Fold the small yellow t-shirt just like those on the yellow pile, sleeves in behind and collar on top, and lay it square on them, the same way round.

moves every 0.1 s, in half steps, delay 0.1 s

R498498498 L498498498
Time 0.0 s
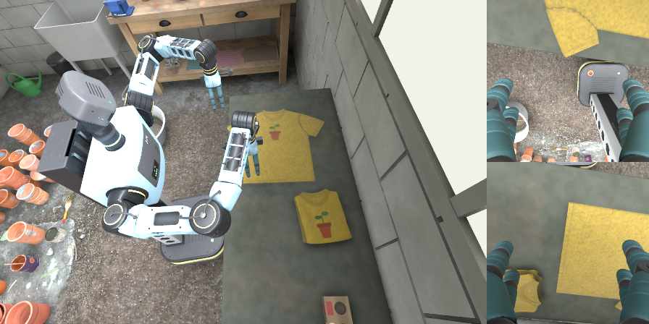C560 R484696367500600500486500599112t519434631i519566631m481566631r481434631e459653295 L448690449500600500514500401112t519566631i519434631m481434631r481566631e382649484

R498500498
R498500498500498500500t500501500i500499500m500499500r500501500 L502500498500504500500t500499500i500501500m500501500r500499500
R498502500500494500500t500503501i500495502m500495502r500505502 L506502501500508500500t500497501i500505502m500505502r500495502
R500502500500490500500t500507502i500489503m500489503r500511503 L512504502500512500500t500493502i500511503m500511503r500489503
R502504502500486500500t500503501i500496501m500496501r500504501 L518508504500516500500t500497501i500504502m500504502r500496502
R504504503500482500500t500507502i500489503m500489503r500511503 L524510505500522500500t500493502i500512503m500512503r500488503
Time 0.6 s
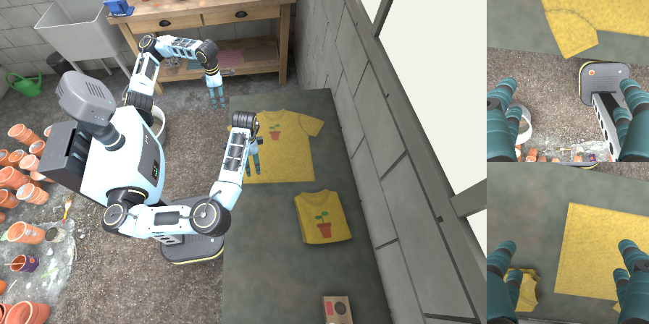C560 R484697367500600500481500598104t519439633i519559633m481559633r481441633e460653296 L450691450499600500508500400104t519561633i519441633m481441633r481559633e383648484

R503508504500476500500t500501500i500499500m500499500r500501500 L529512508500528498500t500499500i500501500m500501500r500499500
R503510504500472500500t500511502i500483503m500483503r500517503 L535516509500534498500t500489502i500517502m500517502r500483502
R503512506500468500500t500499498i500504497m500504497r500496497 L539520511500538498500t500501498i500496497m500496497r500504497
R505514507502466498500t500499498i500504497m500504497r500496497 L541522512502542500500t500501498i500496497m500496497r500504497
R505518507502464498500t500497497i500508496m500508496r500492496 L541524512502544498500t500503497i500493496m500493496r500507496
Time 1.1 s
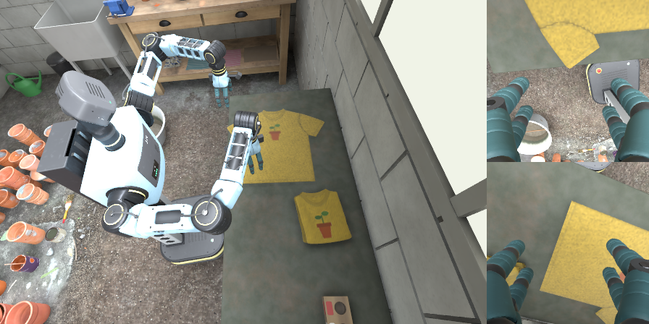C560 R486699369500600500461500592095t519443632i519554633m481554633r481446633e460654298 L458695452499600500483499402095t519557632i519446633m481446633r481554633e389646482

R505520507502464500500t500501499i500502498m500502498r500498498 L541526512500544498500t500501500i500498499m500498499r500502499
R505520507500464500500t500504500i500498499m500498499r500502499 L539528511500544498500t500489502i500516502m500516502r500484502
R505522507500464500500t500505500i500496500m500496500r500504500 L539528511500544500500t500495500i500504500m500504500r500496500e532490488
R505524507500464498500i500496500m500496500r500504500 L537530511500544498500t500498499
R503524504500464500500t500504500i500496500m500496500r500504500 L537530511500544498500t500501498i500498498m500498498r500502498
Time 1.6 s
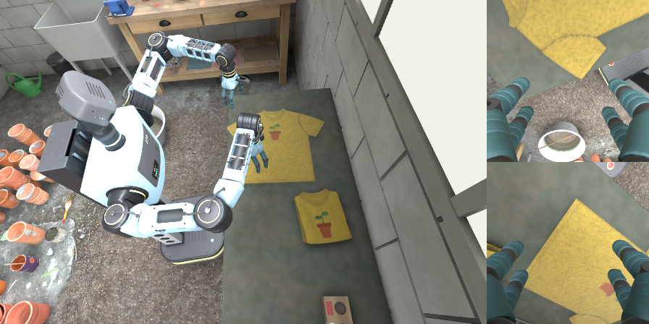C560 R487704371500600500437500578091t519447631i519554631m481554631r481446631e460657300 L467701455499600500451499413086t519552632i519450633m481450633r481550633e395645480

R503526504500464500500t500504500i500496500m500496500r500504500 L535530511500544498500t500498499i500500498m500500498r500500498
R503526504500464500500t500504500i500496500m500496500r500504500 L533532510500544498500t500496500i500502499m500502499r500498499
R503528504500462498500t500504500i500496500m500496500r500504500e501506510 L531532508500544498500t500495500i500504500m500504500r500496500
R501528504500462498500t500504500i500496500m500496500r500504500 L531534508500546498500t500494501i500508501m500508501r500492501
R502530502500464500500t500504500i500496500m500496500r500504500 L529534508500546498500t500486500i500522500m500522500r500478500e532506488
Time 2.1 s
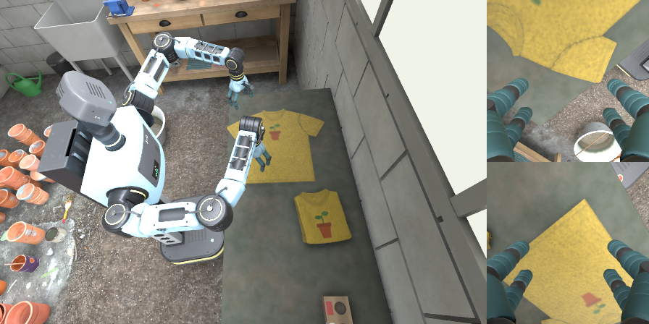C560 R488710372500600500418500558080t519453631i519549631m481549631r481451631e460659301 L475708458500600500425500434080t519548631i519452631m481452631r481548631e401646478

R502530502502464500500t500504500i500496500m500496500r500504500 L527534508502544500500t500495500i500504500m500504500r500496500e532502486
R502532502502464500500t500504500i500496500m500496500r500504500 L525536507502544500500t500497499i500502499m500502499r500498499e532504486
R500534502502464500500t500505500i500496500m500496500r500504500 L526536505500544500500t500499499i500498499m500498499r500502499e528510488
R500534502500464498500i500496500m500496500r500504500 L526536505500544498500e530514488
R500534502500464498500t500505500i500496500m500496500r500504500 L523538507500544498500i500501500m500501500r500499500e528514488
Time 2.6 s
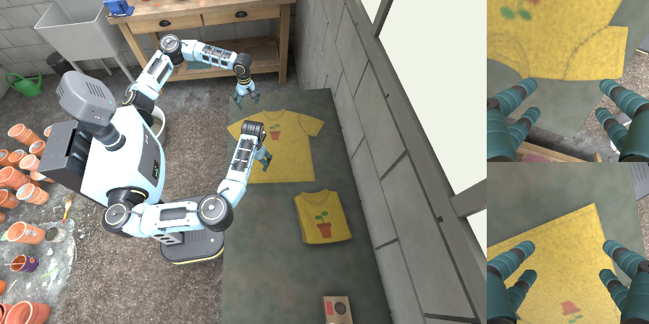C560 R489718373500600500406500534069t519459631i519544631m481544631r481456631e460662302 L481716460499600500407499462063t519540631i519460631m481460631r481540631e408648476

R500534500500462500500t500505500i500496500m500496500r500504500 L521538507500544498500t500496500i500505500m500505500r500495500
R500534498500464500500t500505500i500496500m500496500r500504500 L520538505500544498500t500489499i500517498m500517498r500483498
R500534498500464500500t500504500i500496500m500496500r500504500 L518538504500544498500t500497500i500505500m500505500r500495500
R498536498500468498500i500495500m500495500r500505500 L518538504500540498500t500487499i500518497m500518497r500482497
R498538498500476500500i500495500m500495500r500505500 L516540504500530500500t500502501i500496501m500496501r500504501
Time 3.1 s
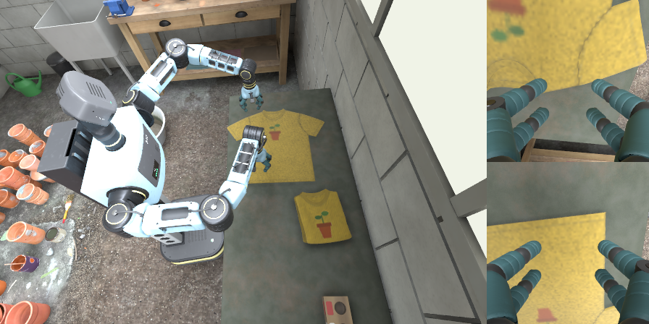C560 R489725374500600500400500507057t519465631i519539631m481539631r481461631e460666303 L486725461500600500400500494045t519532630i519471630m481471630r481529630e412651474

R498540498i500499500m500499500r500501500 L514542504
R498542498t500506499i500492499m500492499r500508499 L514542502r500509501
R498542498t500501500i500499500m500499500r500501500 L512542504
R496540497t500505499i500491499m500491499r500509499 L510540501
R496538497t500497500i500501500m500501500r500499500 L506536501
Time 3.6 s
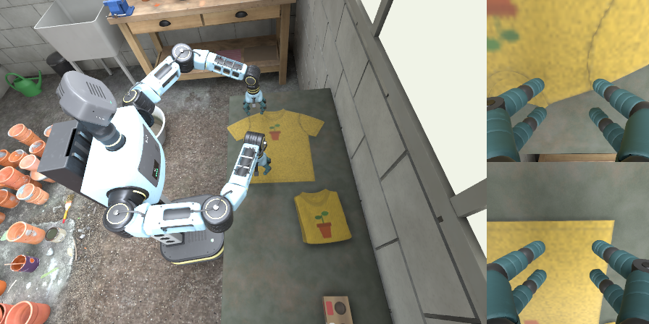C560 R489735374500600500400500501049t519468631i519533631m481533631r481467631e460671304 L489735463499600500400499501051t519534631i519467631m481467631r481534631e417656471

R498532498 L504530501i500499500m500499500
R498526498 L502524500
R498518498 L502516498
R498512498 L500510498
hold
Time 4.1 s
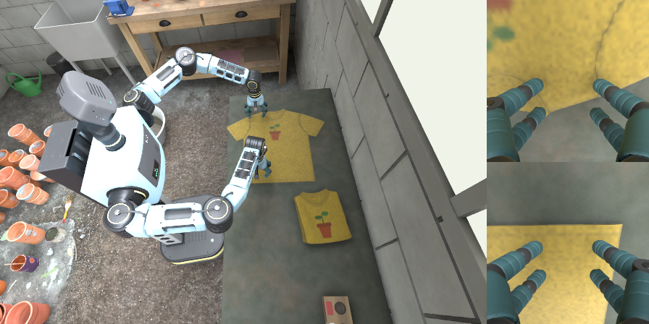C560 R489740374500600500400500502052t519466631i519534631m481534631r481466631e459673304 L490740463499600500400499501052t519534631i519466631m481466631r481534631e419658470

L498502498
hold
hold
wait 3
R496498497 L496496497e503494496
L496494497
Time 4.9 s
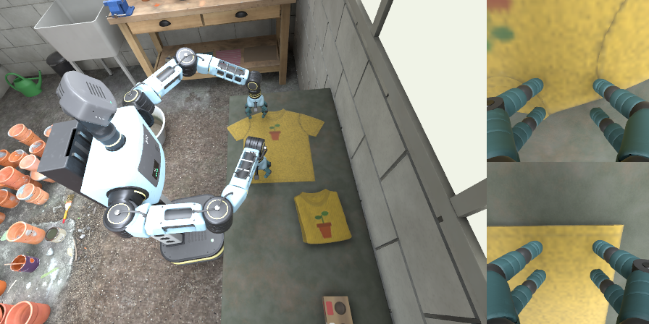C560 R489740374500600500400500502052t519466631i519534631m481534631r481466631e459674304 L490741463500600500400500501052t519534631i519466631m481466631r481534631e419658470

hold
hold
hold
R498500498 L498500498
R499502496 L496502497
R499508496 L496506497
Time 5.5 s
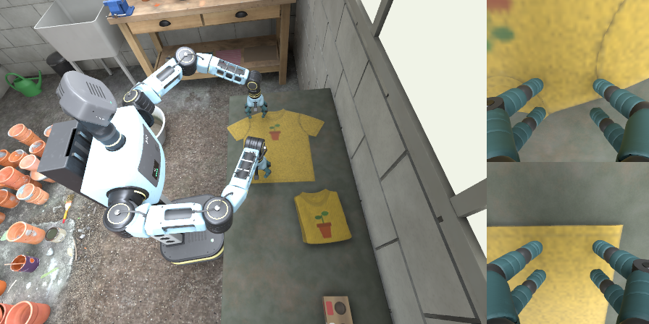C560 R489741374500600500400500502052t519466631i519534631m481534631r481466631e459674304 L490741463500600500400500501052t519534631i519466631m481466631r481534631e419658470

R499512496 L498510498
R498518498 L498516498
R498520498 L498520498
R498522498 L498522498
R498522498 L498522498
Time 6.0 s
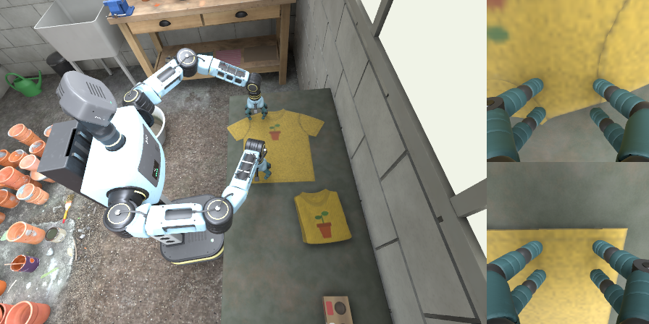C560 R489744374500600500400500502052t519466631i519534631m481534631r481466631e459676304 L490744463500600500400500501052t519534631i519466631m481466631r481534631e420660469

R498520498 L498520498
R499518496 L498518498
R499512496 L498512498
R498508498
hold
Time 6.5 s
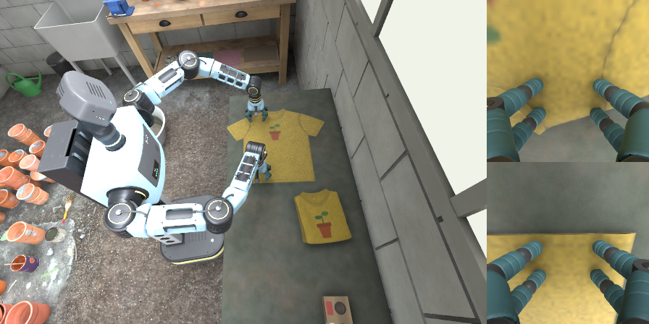C560 R489748373500600500400500502052t519466631i519534631m481534631r481466631e459677305 L490748463500600500400500501052t519534631i519466631m481466631r481534631e420662469

hold
L498500498
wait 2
Rt500503500i500495500m500495500r500505500 L498500498t500497500i500505500m500505500r500495500
Rt500509499i500487498m500487498r500513498 Lt500492499i500512498m500512498r500488498
Rt500514498i500479496m500479496r500521496 L498502498t500487498i500519496m500519496r500481497
Rt500513498i500481496m500481496 Lm500517496
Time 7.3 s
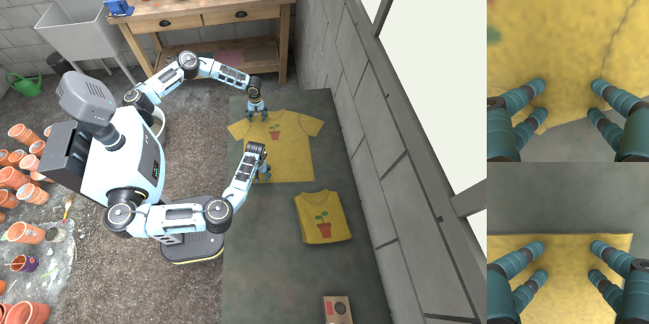C560 R489748373500600500400500502036t519473630i519525630m481525630r481475630e459677305 L490748463500600500400500501038t519528630i519474630m481474630r481525630e420662469

R496502497t500509498 Lt500492499i500511498m500511498r500490498
Rt500505500i500496500m500495500r500505500 Li500504500m500504500r500497500
Rt500502501i500500501m500500501r500500501 Li500500501m500500501r500500501
Rt500497502i500507503m500507503r500494503 Lt500502501i500494502m500494502r500506502
Rt500492502i500512503m500512503r500488503 Lt500506501i500490502m500490502r500510502
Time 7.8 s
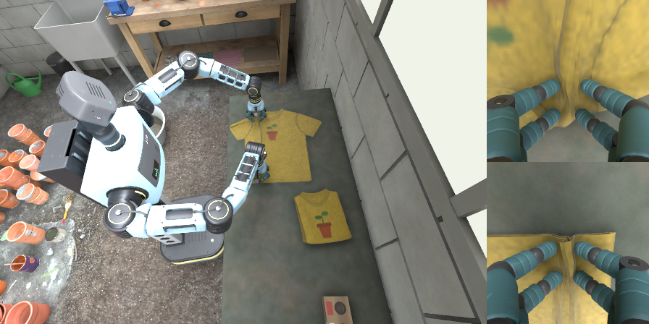C560 R489748373500600500400500502018t519481630i519515628m481515629r481485629e459677305 L490748463500600500400500501022t519521630i519483629m481483629r481517629e420662469

Rt500491502i500514503m500514503r500487503 Lt500508501i500488502m500488502r500511502
Rt500490502i500512502m500513502r500488502 Lt500508501i500489502m500489502
Rt500492501i500510501m500511501r500490501 Lt500506501i500491501m500491501
Rt500493500i500508500m500509500r500491500 Lt500504501i500493501m500493501r500503500
Rt500494500i500506500r500493500 Lt500503501i500494501m500494501r500503500
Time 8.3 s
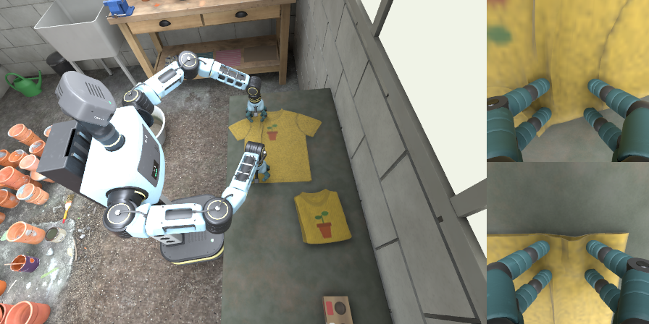C560 R489748373500600500400500502041t519471631i519529631m481529631r481471631e459677305 L490748463500600500400500501041t519529631i519472631m481472631r481527631e420662469

Rt500499500i500501500m500501500r500499500 Lt500498500i500503500m500503500r500496500
Rt500508499i500488498m500488498r500512498 Lt500491498i500514497m500514497r500486497
Rt500518496i500474493m500474493r500526493 Lt500484496i500524493m500524493r500476493
Rt500527490i500462484m500462484r500538484 Lt500483495i500526491m500526491r500476491
Rt500525490i500466483m500465483r500534483 Lt500488497i500518494m500518494r500484494
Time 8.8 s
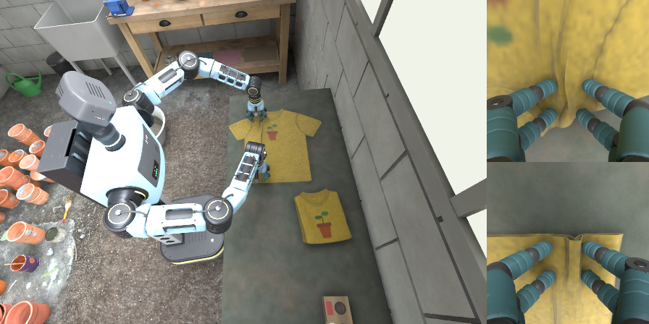C560 R489748373500600500400500502010t519485628i519511626m481511626r481489626e459678305 L490749463500600500400500501011t519516628i519489626m481489626r481509626e420662469

Rt500514496i500482493m500482493r500518493 Lt500495500i500506500m500506500r500495500
Rt500508498i500490496m500487495r500513495 Lt500500501i500499502m500502501r500498501
Rt500500502i500500502m500497501r500503501 Lt500504502i500492504m500496502r500505503
Rt500491504i500513505m500510504r500490504 Lt500509503i500486505m500489504r500512504
Rt500488504i500517506m500514504r500485504 Lt500510503i500484505m500487504r500515504
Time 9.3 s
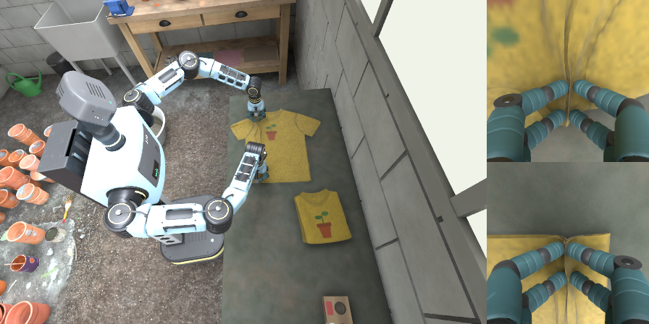C560 R489748373500600500400500502003t519488628i519507626m481510627r481491628e459678305 L490748463500600500400500501010t519516629i519489628m481488628r481511628e420662469

Rt500487503i500519505m500516504r500484504 Li500488503m500489503
Rt500489503i500510503m500513503 Lt500506502i500491502m500491502
Rt500491502i500506501m500510502r500491502 Lt500504501i500494501m500493501
Ri500504501r500493501 Lt500504501i500495501m500494501
Rt500502499i500497499m500497499r500503499 Lt500499500i500499500m500499500r500499500
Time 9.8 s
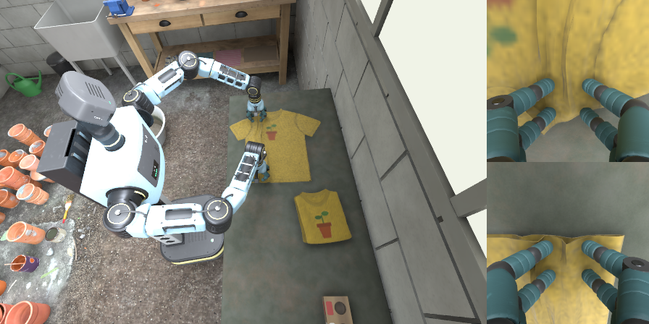C560 R489748373500600500400500502031t519476632i519523631m481525631r481476631e459677305 L490748463500600500400500501030t519523631i519477631m481477631r481522631e420662469

Rt500508498i500489497m500488497r500512497 Lt500497499i500504499m500504499r500496499
Rt500514495i500481493m500479493r500521493 Lt500492498i500510497m500511497r500490497
Rt500517494i500476490m500474490r500525490 Lt500489497i500516495m500516495r500484495
Rt500516494i500478490m500476490r500523490 Lt500485494i500523491m500523491r500478491
Rt500508498i500490497m500488496r500511496 Lt500486495i500520492m500520492r500480492
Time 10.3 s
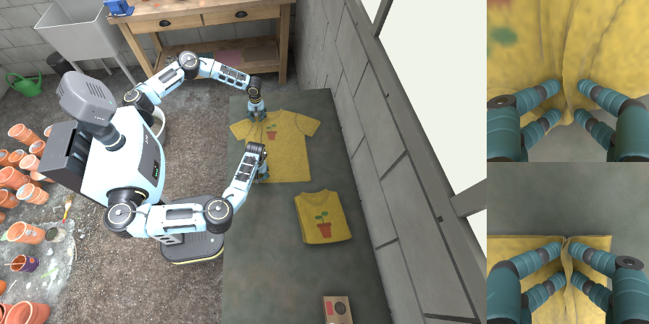C560 R489749373500600500400500502001t519489627i519506625m481509627r481493626e459678305 L490749463500600500400500501006t519513628i519490627m481490627r481509627e420662469

Rt500505499i500494498m500491497r500508497 Li500514495r500487495
Rt500503500i500496499m500493498r500506498 Lt500495500i500506499m500509498r500492498
Rt500505499i500494498m500492497r500508497 Lt500494499i500507498m500510497r500490497
Lr500491497
Rt500510496i500486494m500484493r500515493 Lt500492497i500511495m500513494r500487494
Rt500511496i500485493m500482492r500517492 Li500509496m500512495r500488495
Rt500517492i500476486m500474485r500525485 Lt500488495i500517492m500519490r500481490
Rt500518491i500476485m500474484r500526484 Lt500487494i500518491m500521489r500480489
Rt500522487i500470479m500468477r500532477 Lt500480489i500527482m500530480r500470480
Rt500523486i500469477m500467475r500533476 Lt500478488i500529480m500531478r500469478
Rm500466475 Lt500476486i500531477m500534475r500466475
Rt500524486r500533475 Li500531476r500466474
hold
Lm500534474
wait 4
R498498498 L498496498
R498494498 L498492498
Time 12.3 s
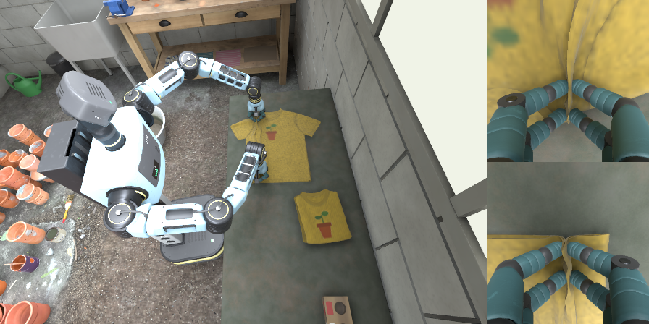C560 R489748373500600500400500502000t519490629i519506627m481508628r481492628e459677305 L490748463500600500400500501000t519510629i519494628m481492628r481508629e420662469

R498486498 L498484498
R498478498e502484498 L498476500
R498468498 L498468500
R499462496 L496460499
R498452498 L496452497
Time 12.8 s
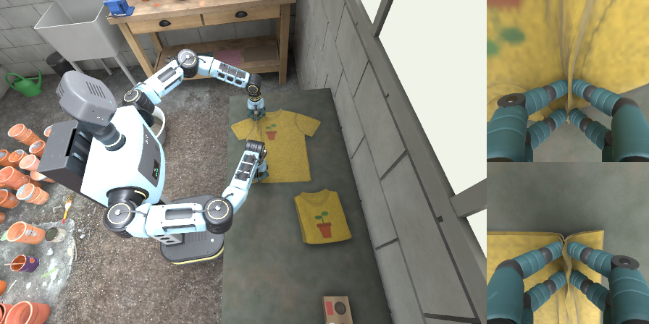C560 R489744373500600500400500502000t518490629i519506627m481508628r481492628e459674304 L490744463500600500400500501000t519510629i519494628m481492628r481508629e419660470

R498446498 L498446498
R498440498500498498500 L498440498500500498500e492470503
R499438496501498494500 L496438497501500494500
R497438496501500492500 L496436497501500492500
R496438497501500492500 L496438499501500492500
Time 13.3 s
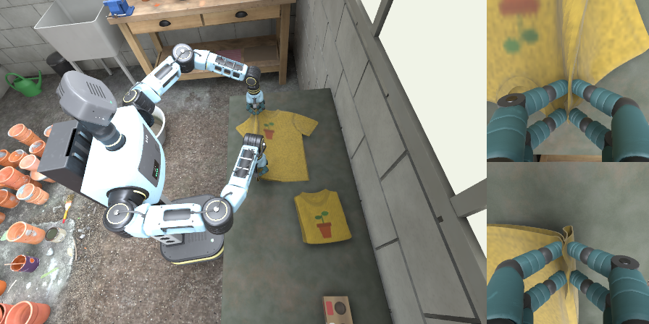C560 R489731373503600500400503501000t518490629i519506627m481508628r481492628e460669302 L490731463503600500400503501000t519510629i519494628m481492628r481508629e416654472

R496440497499500494500 L496438499499500494500
R496440497499500494500 L496438499499500494500
R494440497499500494500e503466496 L496438499501500494500
R494438497501500492500 L494438497501500492500
R494438497501500492500 L494438497501500492500
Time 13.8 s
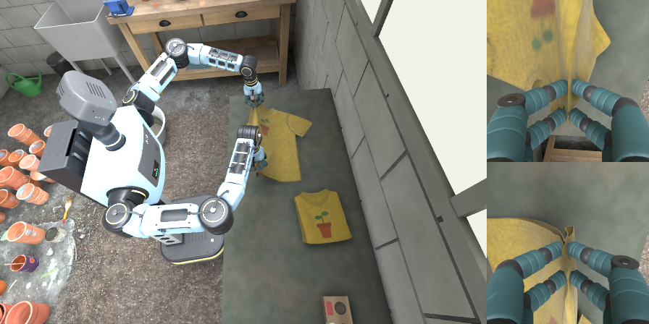C560 R489718373508600500400508501000t518490629i519506627m481508628r481492628e460662300 L490718463508600500400508501000t519510629i519494628m481492628r481508629e411649474

R494440497501500492500 L494438497499500492500
R494446497499500494500 L494446499
R496454497499500496500 L494452497501500496500
R496462497499500496500 L496460497501500496500
R496468497 L496468497501500496500
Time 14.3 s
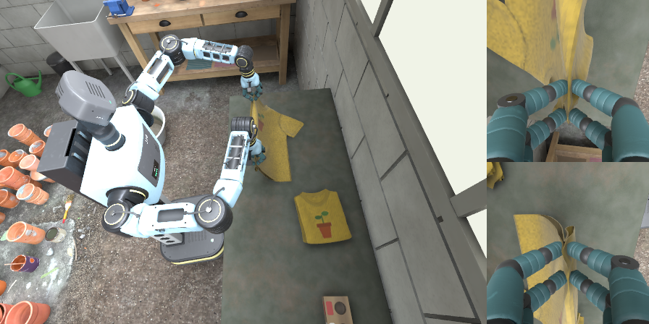C560 R488707373512599500401512501000t518490629i519506627m481508628r481492628e460657299 L489707463512599500401512501000t519510629i519494628m481492628r481508629e407647476

R496478497 L496478497
R496484497500500498500 L496484497
hold
hold
hold
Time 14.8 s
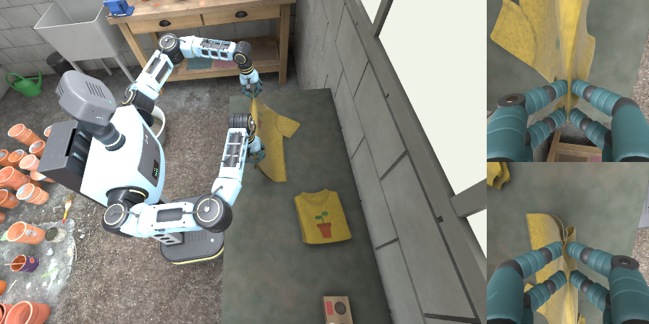C560 R488704373514599500401514501000t518490629i519506627m481508628r481492628e460656299 L489704463513599500401513501000t519510629i519494628m481492628r481508629e406646476

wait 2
L498498498500500498500
hold
R498498498
R499496496 L496494497
R497492496 L497492496
R495488491500500498500 L493486493e498490498
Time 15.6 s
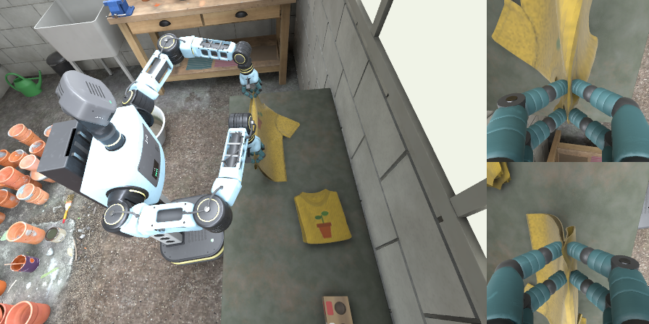C560 R488704373514599500401514501000t518490629i519506627m481508628r481492628e460656299 L489704463514599500401514501000t519510629i519494628m481492628r481508629e406646477

R491482489 L491480489500500498500
R490474485501500496500 L488474484501500496500
R487468480501500496500 L487468480501500496500
R485460476501500494500 L485460476501500494500
R482456471501500494500e494474473 L481454473
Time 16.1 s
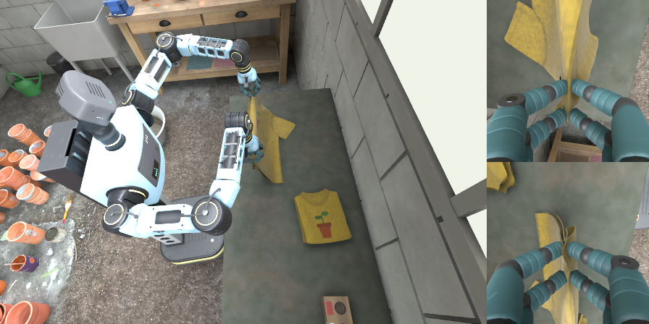C560 R486698370516599500401516501000t518490629i519506627m481508628r481492628e460653296 L487698460517599500401517501000t519510629i519494628m481492628r481508629e403644477

R478450467501500494500 L478448467499500494500
R477446463499500494500 L477444463499500494500
R473442458499500492500 L473442458499500492500
R472442454499500492500 L472442456501500492500e484480500
R472442452499500492500 L472442452501500492500
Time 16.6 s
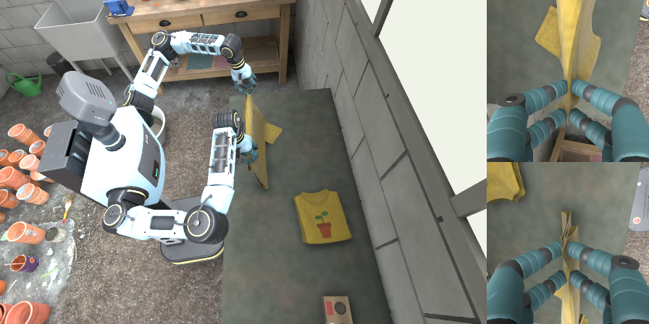C560 R482687362522597500403522501000t518490629i519506627m481508628r481492628e457647288 L483687452522598500402522501000t519509629i519494628m481492628r481508629e399642478

R472444450499500492500 L470444450499500492500
R470446450499500494500 L471446448499500492500
R471450448499500494500 L471448448499500492500
R469450445499500494500e472466452 L469450447
R469454443499500494500e467462447 L469452445499502494500
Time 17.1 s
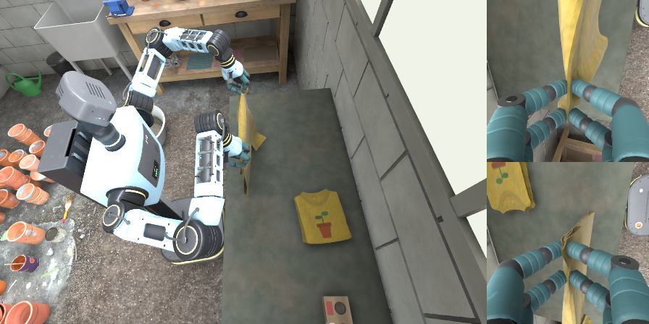C560 R476676352528596500404528501000t518490629i519506627m481508628r481492628e453642278 L477675442528596500404528501000t519509629i519494628m481492628r481508629e396638478

R469454443499500494500 L467456443499502494500
R469458443499500496500i500469477 L469458443499500494500
R471464446499500496500e468482453 L471464448501500494500
R474470450501500496500e464478455 L474468450
R478474457501502496500e467480461 L478474457501500496500
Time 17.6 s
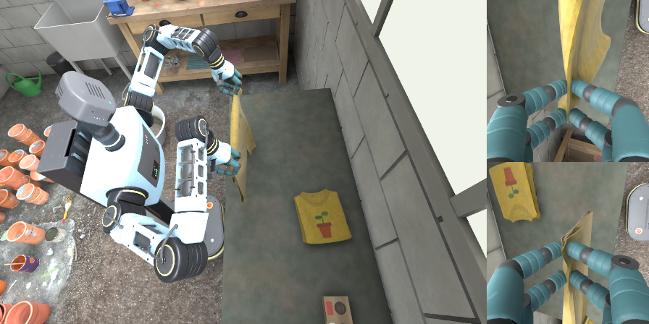C560 R470667340532595500405532501000t518490629i519506627m481508628r481492628e446637267 L471667430532595500405532501000t519509629i519494628m481492628r481508629e395634476

R479478463 L479476463
R482482469498500498500 L482482469498500498500
R487486476498500498500 L485486476498500498500
R490490483 L490490483
R493494489 L493492489
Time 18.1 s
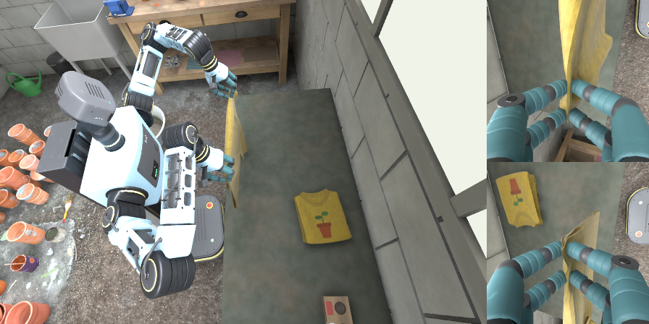C560 R467663334534594500406534501000t518490629i519506627m481508628r481492628e442635262 L468663424534594500406534501000t519509629i519494628m481492628r481508629e396632475

R495496493
hold
hold
hold
hold
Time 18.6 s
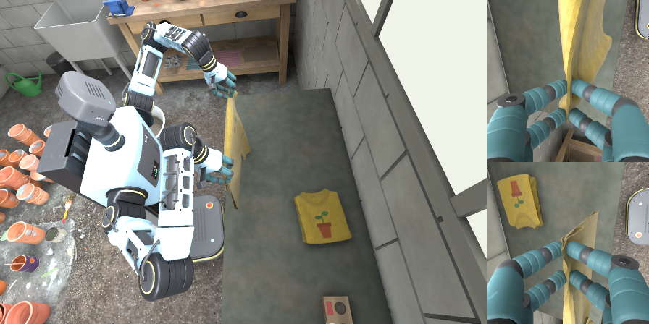C560 R466663333534594499406534501000t518490629i519506627m481508628r481492628e441635261 L467663423534594500406534501000t519509629i519494628m481492628r481508629e396631475

hold
L498500500
hold
hold
hold
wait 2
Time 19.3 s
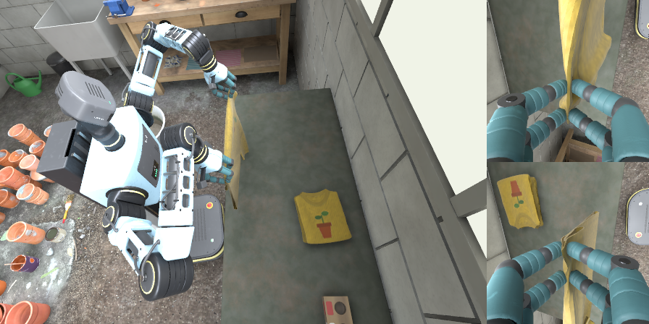C560 R466663333534594499406534501000t518490629i519506627m481508628r481492628e441635261 L467663423534594500406534501000t519509629i519494628m481492628r481508629e396632475

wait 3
R496496499500500498500 L496496499500500498500
R496492499 L496494499
R496486499501500496500 L494486499501500496500
R494482499501500496500 L494480499
R494476499501500496500e492486501 L492474499501500496500i500532476e492490497
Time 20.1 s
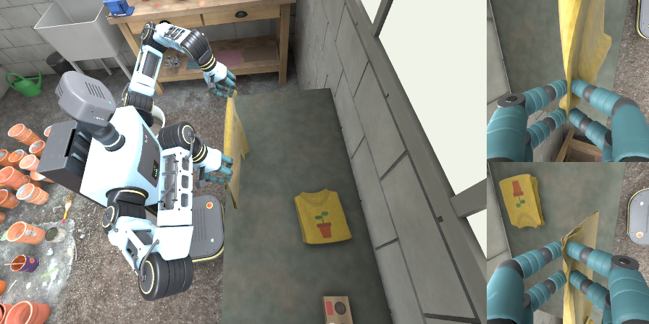C560 R466661333535594500406535501000t518490629i519506627m481508628r481492628e441635261 L467661423535594500406535501000t519509629i519494628m481492628r481508629e395631475

R492472499501500496500e488480500 L492472499501500494500e490488497
R492472499501500494500e486478500 L492472499
R492474499e488480500 L494474499501500494500
R494482499499500496500e492486501 L496480499
R496486499e496490501 L496486499
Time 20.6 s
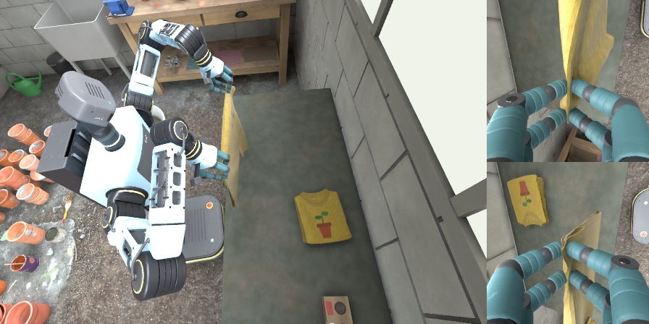C560 R465656333538592500408538501000t518490629i519506627m481508628r481492628e438631261 L466656423539592500408539501000t519509629i519494628m481492628r481508629e394629474

hold
hold
R498498498
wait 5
R498502500 L500502498
R498504500 L500504498
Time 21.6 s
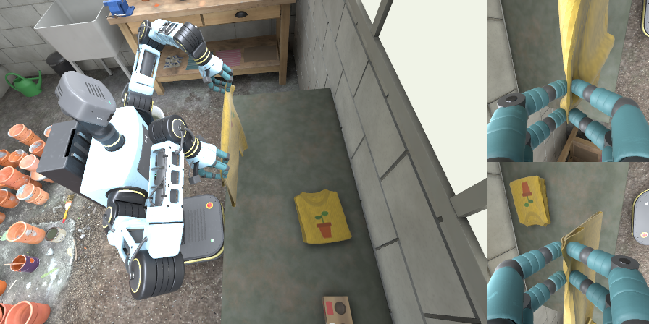C560 R465655333539592499408539501000t518490629i519506627m481508628r481492628e438630262 L466655423539592500408539501000t519509629i519494628m481492628r481508629e393629474

R502510498 L502510498
R504516499 L504516501
R508522499 L508522499
R512528500502500502500 L512526500500500502500
R520530499 L518528498
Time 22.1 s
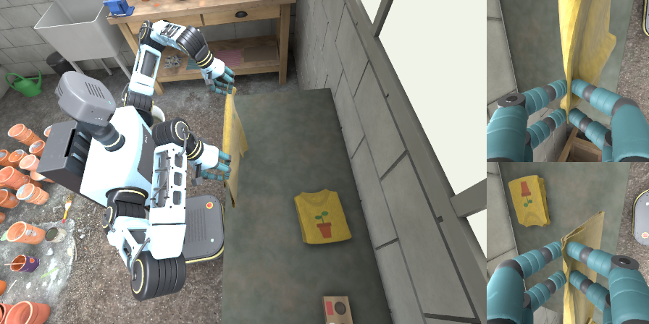C560 R467659333538592500408538501000t518490629i519506627m481508628r481492628e439632261 L468659423538592500408538501000t519509629i519494628m481492628r481508629e395630475

R527530498499500504500 L526528500499500504500
R533526498 L533526498
R536524499500500502500 L538524499500500502500
R543520498 L542520500500500502500
R545518498502500502500 L545518498500500502500
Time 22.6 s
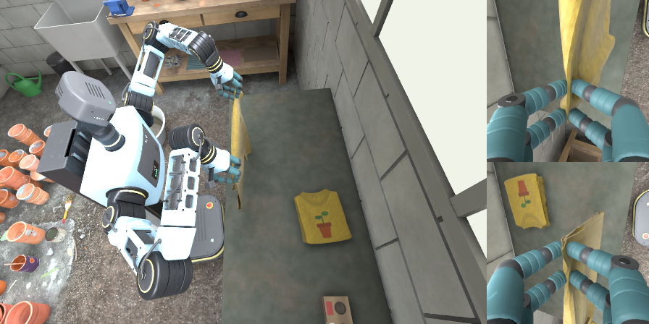C560 R474665333536593499407536501000t518490629i519506627m481508628r481492628e441635261 L475665423536593500407536501000t519509629i519494628m481492628r481508629e400631473

R547518498 L547518498500500502500
R547520498500500502500e509508507 L547518498500500502500e531494480
R545522498500500502500 L545520498
R541522497 L540522499
R538524499 L538526499
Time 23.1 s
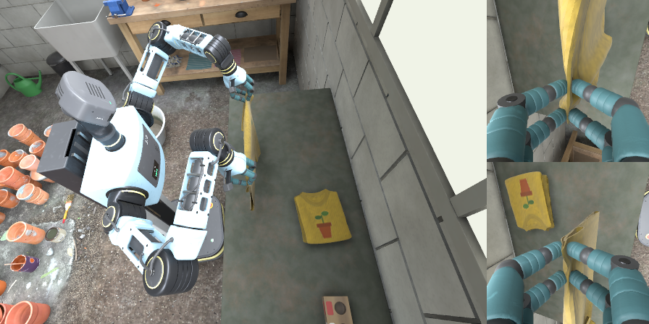C560 R485670333534594500406534501000t518490629i519506627m481508628r481492628e443638263 L486669423534594500406534501000t519509629i519494628m481492628r481508629e406630469

R536526499 L536526499
R533526498 L533526498
R529524498 L528524500
R520520499 L520520501
R516516500 L516514500
